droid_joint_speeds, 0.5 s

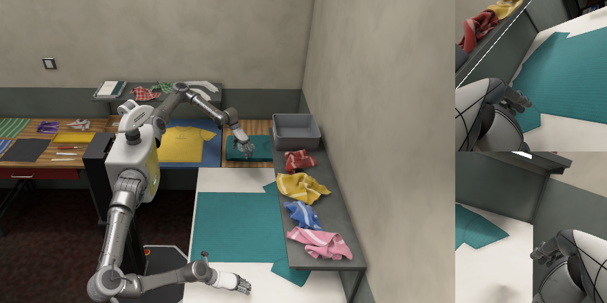R joints -7 82 -30 120 8 -28 95, 518 -438 119, 23 27 -93, 96 -22 17, 104, tips 9 -10 133, 25 112 135, 7 113 135, -11 113 131. L joints 36 90 -45 123 88 -43 -2, 549 370 224, 0 0 -100, -71 70 0, 104, tips 9 10 133, 25 -112 135, 6 -113 135, -11 -113 131. Torso joints 764. Base. Camera 502 -1286 1485, -1 80 -61, 100 2 0

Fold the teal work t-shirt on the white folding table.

[0.86, -0.66, -0.55, 0.08, 0.42, -0.32, -0.51, 0.00, 0.000, 0.000, 0.000, 0.000, 0.000, 0.000, 0.000, 0.000, 0.000, 0.000, 0.000, 0.000, 0.00, 0.00, 0.00, 0.00, 0.00, 0.00, 0.00, 0.00, 0.000, 0.000, 0.000, 0.000, 0.000, 0.000, 0.000, 0.000, 0.000, 0.000, 0.000, 0.000, 0.001, 0.000, 0.000, 0.000]
